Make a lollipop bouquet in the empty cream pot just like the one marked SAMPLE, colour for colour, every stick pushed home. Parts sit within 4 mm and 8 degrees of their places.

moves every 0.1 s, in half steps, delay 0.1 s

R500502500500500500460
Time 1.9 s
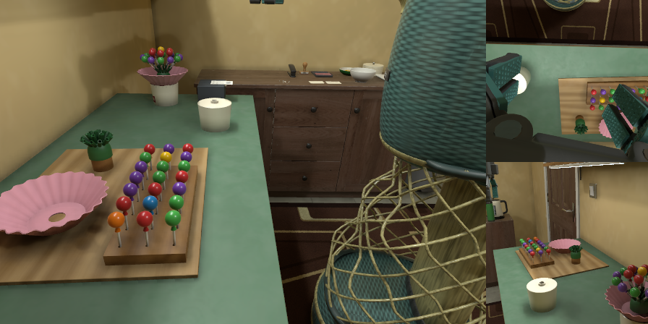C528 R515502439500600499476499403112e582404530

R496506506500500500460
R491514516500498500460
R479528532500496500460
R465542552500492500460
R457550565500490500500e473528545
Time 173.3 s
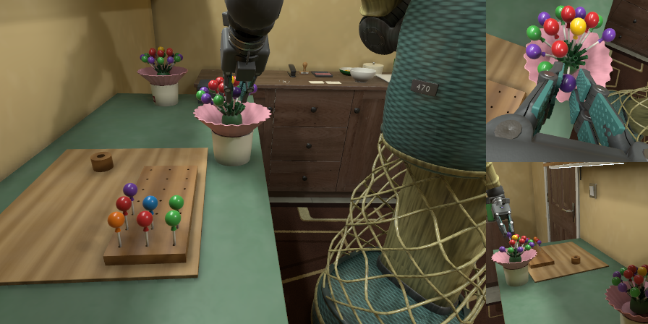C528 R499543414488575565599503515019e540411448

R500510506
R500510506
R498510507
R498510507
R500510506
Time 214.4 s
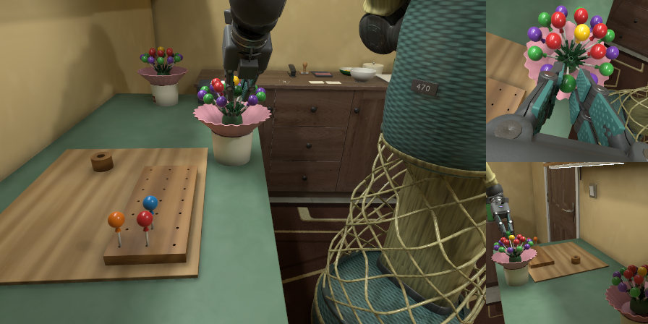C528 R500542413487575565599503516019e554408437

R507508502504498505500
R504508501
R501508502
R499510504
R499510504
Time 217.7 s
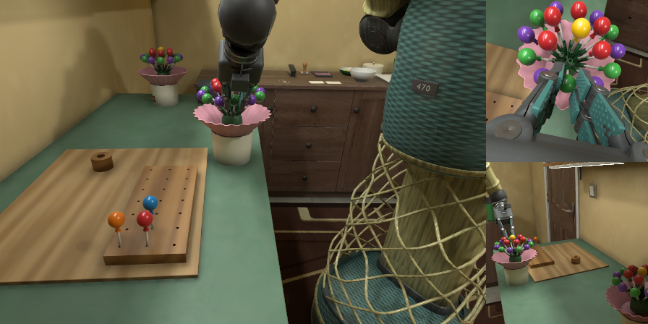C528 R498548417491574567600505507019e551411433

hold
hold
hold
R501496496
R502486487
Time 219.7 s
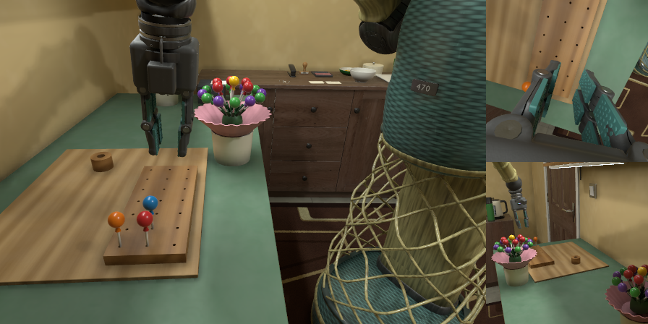C528 R471550355491599508599509506029e524429436

R471568445477498500500
R483570468485498501500
R493554485492500501500
R499532498
R501514502
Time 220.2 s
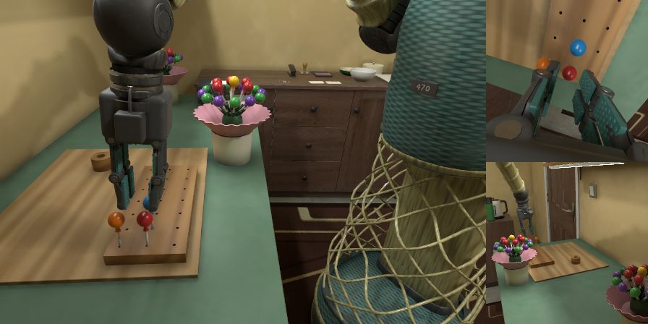C528 R465564344492599494599509506029e517439433

hold
hold
R502512499
R503518501
R501526502
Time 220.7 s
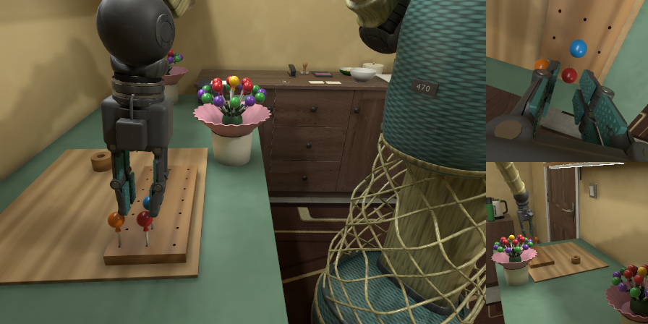C528 R465566344491599493599509506029e516440432

R500526500
R499524498
R499518498
R500512500
hold
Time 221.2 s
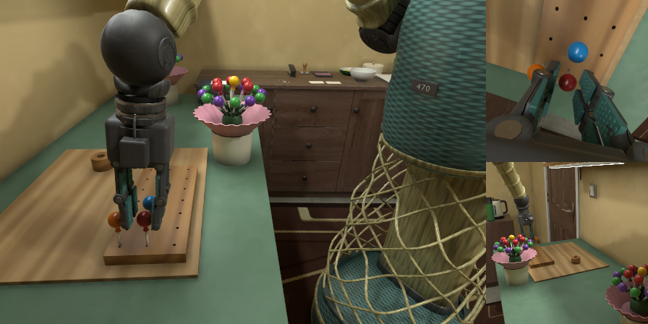C528 R465572344491599493599509506029e515442430

hold
R502500499498500501483
hold
R500502500
hold
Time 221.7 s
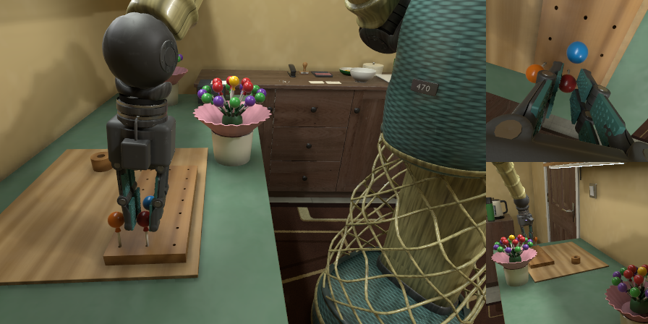C528 R465572344491599493599509506020e515442431

R500500500
R501488502500500500492
R503470503
R504446507503500501500
R509426514
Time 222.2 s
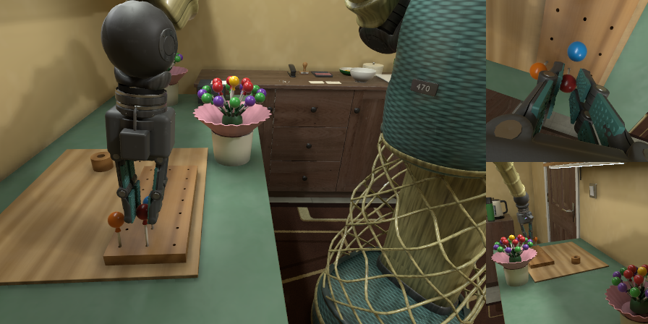C528 R465565345491599493599510506019e517438433

R517418532506498500500
R525420555510498499500
R533434573512498498500e535436558
R538450586515498499500e535440558
R540460594518498498500
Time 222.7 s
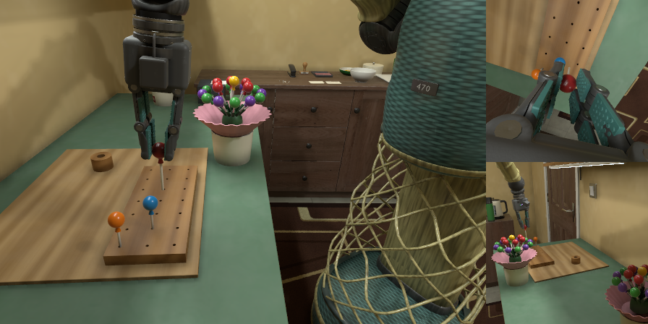C528 R473546361490600501599510508019e526422446

R542462598518498498500
R544464597518498498500
R544464597518500498500
R544464597519500500500
R542462598519498500500
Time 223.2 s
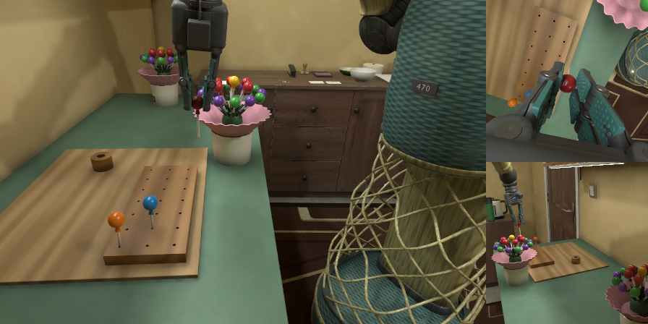C528 R485536387490598516599508511019e539407459

R542462598518498498500
R542464598518498498500
R541470596518498498500e550466553
R540480594518498498500e545472550
R528510583515498499500e528482533
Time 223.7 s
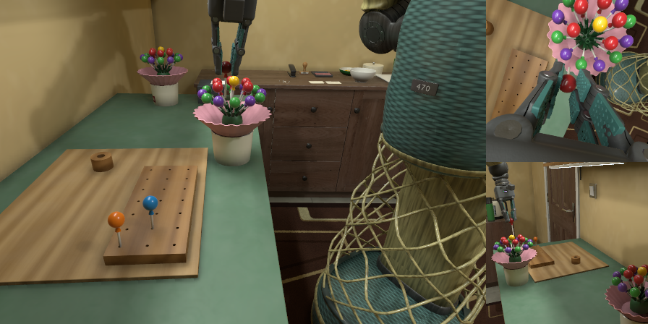C528 R496527413490595530599505515019e553398473

R516540566510500499500
R506548542
R501538521
R501520508
hold
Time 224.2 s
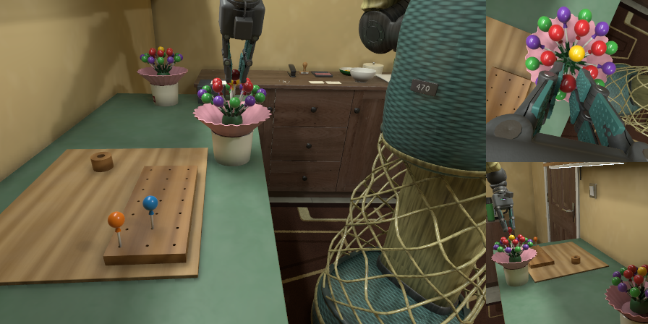C528 R498535423491593534599504515019e552398473

hold
hold
R498502501
R496504501
R496506501
R498508501
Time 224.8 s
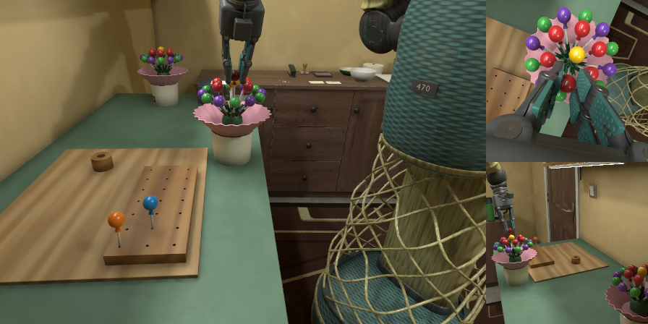C528 R498535424491593534599504515019e551398473

R500508500
R500510500
R501510502
R501512502
R501512504
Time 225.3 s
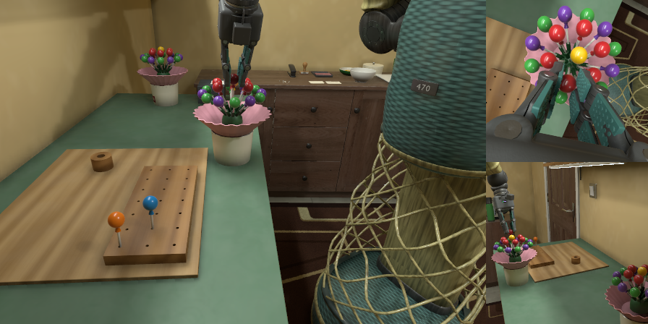C528 R497538424491593534599504515019e550399472

R501512504
R499512504
R499512504
R499512504
R501512504
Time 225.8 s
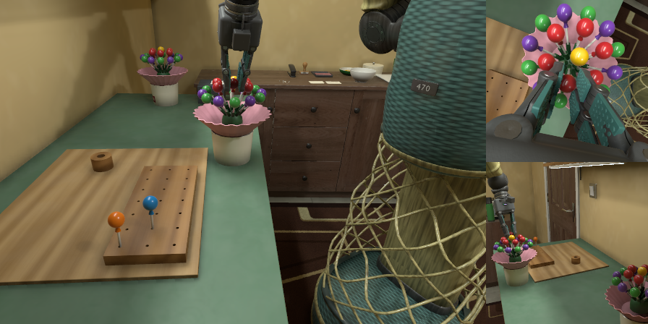C528 R497541425491594534599504515019e549399471

R501510504
R501510502
R499508503
R499508503
R501506502
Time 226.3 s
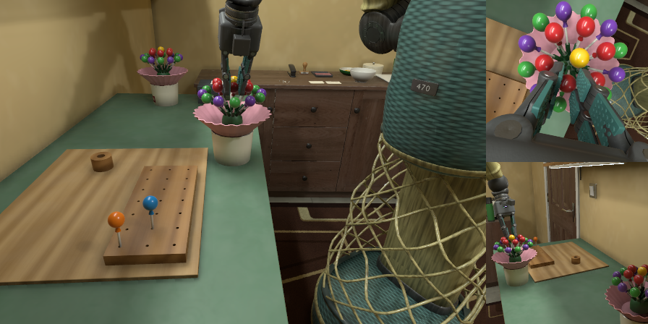C528 R497542426491593534599504515019e548400470

R500502500
hold
hold
hold
hold
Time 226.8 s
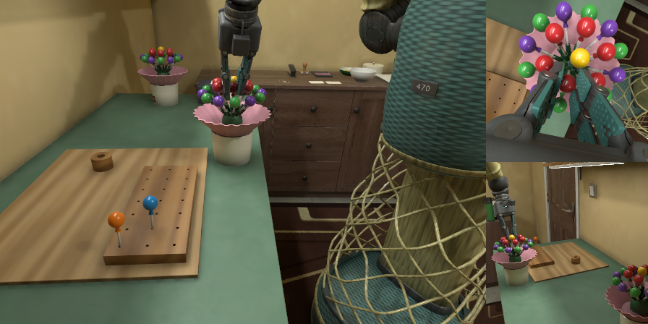C528 R497542426491594534599504515019e548400470

hold
R502502499500500500510
R502502499500500500509
hold
R500502500
hold
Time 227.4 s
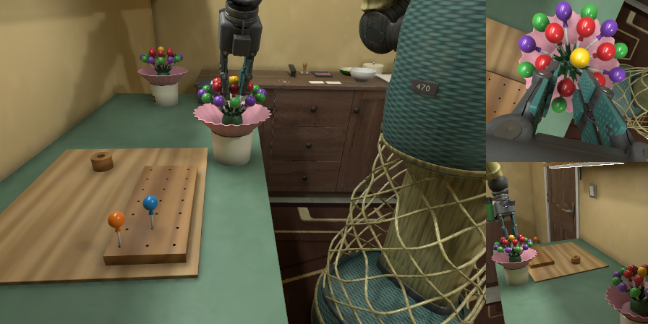C528 R497542426491594534599504515029e549400470

R501494496
R501482491
R505464484
R511452475498500501500
R528456463493502498500
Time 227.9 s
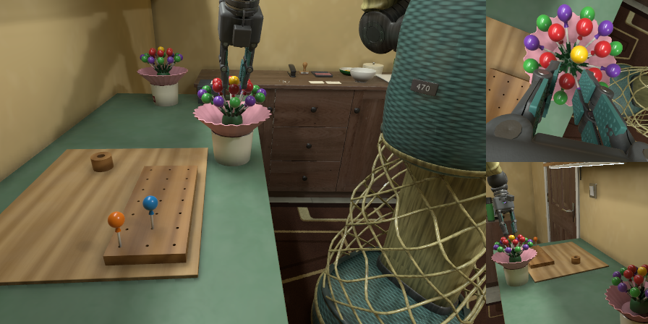C528 R498535423491594534599504515029e552398472

R545470451486502496500
R558486440484504497500
R567496435484504497540
R570504432486504496540
R569510434488502496540e510498486
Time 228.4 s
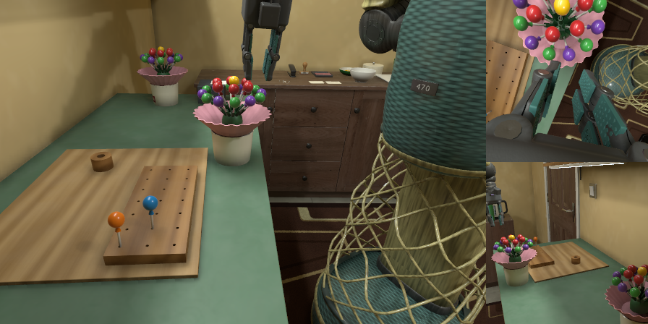C528 R514530407494597522599504512029e558395473

R562514439492502496540e507500478
R555516445495500498540
R542516456497500499538
R528512471
R514508487
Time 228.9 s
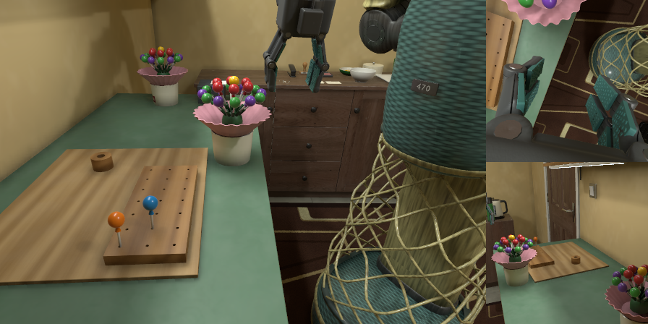C528 R526533394495598519599503511070e561396464

hold
hold
hold
hold
hold
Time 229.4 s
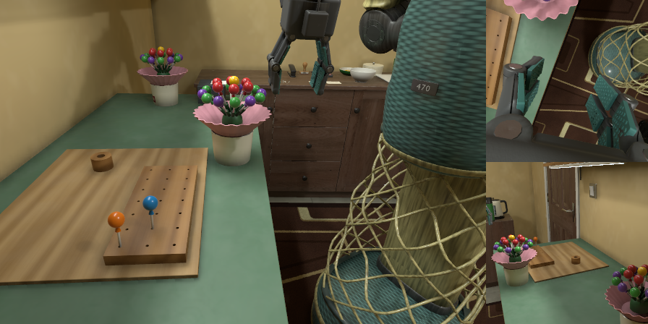C528 R527534393495598518599503511070e561396464

hold
hold
hold
hold
hold
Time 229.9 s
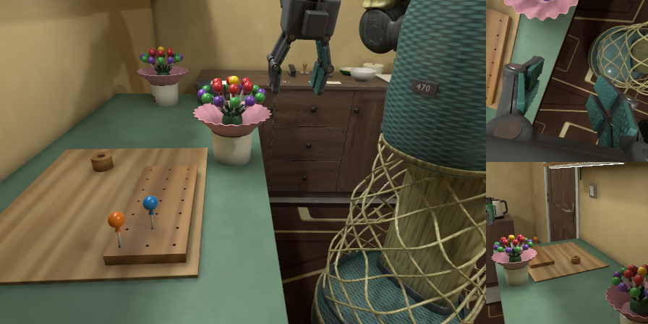C528 R527534394495598518599503511070e561396464

done
